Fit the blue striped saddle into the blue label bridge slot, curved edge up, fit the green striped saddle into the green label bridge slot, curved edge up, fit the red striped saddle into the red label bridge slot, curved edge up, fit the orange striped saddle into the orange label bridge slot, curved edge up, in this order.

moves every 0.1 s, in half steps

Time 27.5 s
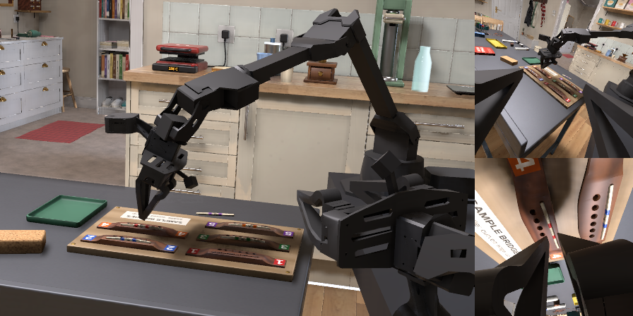C514 R465583485466594505483499402011 L527543397453508588588495547066

hold
hold
hold
R492494499
R496506500499500504500
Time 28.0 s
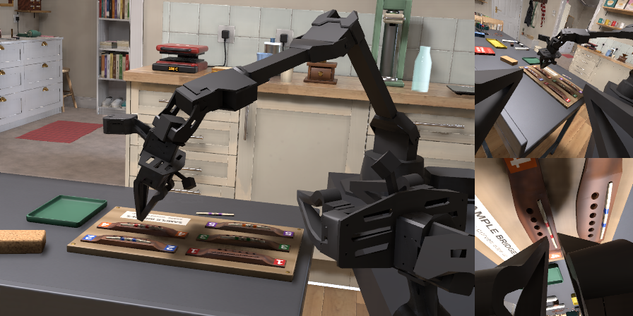C514 R464583485466594504483498401011 L527543397453508588588495547066

R499512502
R499514504
R497506501502500501500
R496500500501500503503
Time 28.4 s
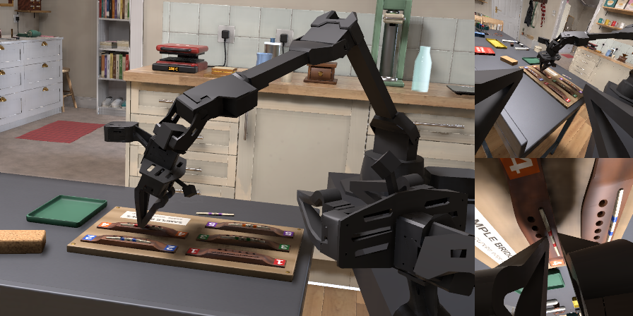C514 R465586485466594505483499401011 L527543397453508588588495547066

R496494500499500502500
R496490500499500502496
R496490500499500502494
hold
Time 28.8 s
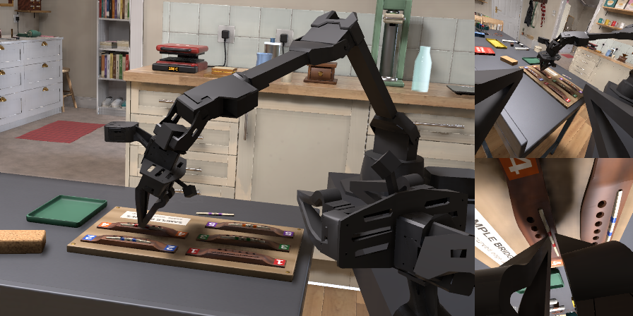C514 R465586485466594505483499401006 L527543397453508588588495547066

hold
R495490502499502502494
hold
R494490498
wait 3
R490460494495500507500
R487434490492500510500
